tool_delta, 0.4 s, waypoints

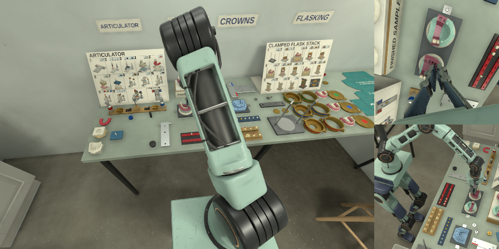R 11 593 616, -1 100 1, 61 1 -79, 5. Base. Camera 674, 0 79 61, 100 0 0

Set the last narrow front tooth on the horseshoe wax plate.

R502502506500500500501 B500500500
